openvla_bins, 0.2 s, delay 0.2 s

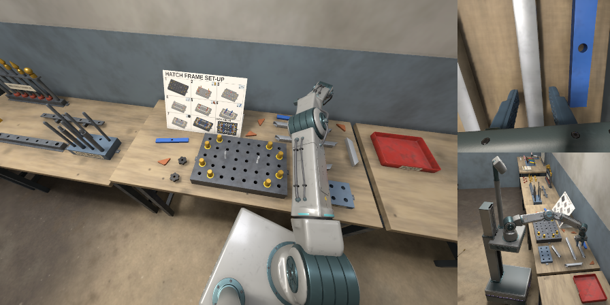R 418 -150 941, 0 56 83, 19 -81 55, 41. Base. Head 26 56. Camera 726, 0 -56 -83

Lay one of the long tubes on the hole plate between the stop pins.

128 129 129 128 128 128 95 128 128 128 128 128
